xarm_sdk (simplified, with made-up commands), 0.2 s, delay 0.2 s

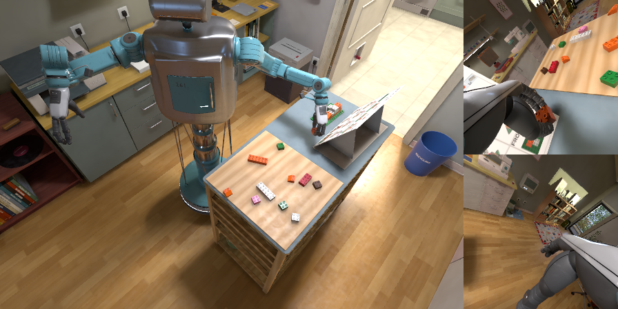R 476 -318 442, 0 0 -100, 100 0 0, 96, tips 15 -12 123, 21 106 124, 4 106 125. L 110 595 100, 0 -1 -100, -97 -24 0, 28, tips 15 -25 124, 24 -68 125, 7 -68 125. Base. Camera 1047 257 1099, -60 -5 -80, -8 100 -1
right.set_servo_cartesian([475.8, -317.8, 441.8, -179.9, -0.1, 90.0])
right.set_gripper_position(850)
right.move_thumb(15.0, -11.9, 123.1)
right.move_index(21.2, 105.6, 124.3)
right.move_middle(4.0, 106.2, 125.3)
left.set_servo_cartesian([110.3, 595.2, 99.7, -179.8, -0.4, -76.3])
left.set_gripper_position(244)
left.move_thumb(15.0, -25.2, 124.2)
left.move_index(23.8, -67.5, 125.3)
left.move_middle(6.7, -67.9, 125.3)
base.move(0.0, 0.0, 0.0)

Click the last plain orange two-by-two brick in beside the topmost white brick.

right.set_servo_cartesian([475.9, -318.1, 441.8, -179.9, -0.1, 90.0])
left.set_servo_cartesian([25.9, 649.6, 101.6, -180.1, -0.1, -59.0])
left.set_gripper_position(116)
left.move_thumb(15.7, -32.8, 122.9)
left.move_index(23.4, -63.6, 124.5)
left.move_middle(6.5, -64.0, 124.2)
base.move(0.1, -0.1, 0.0)
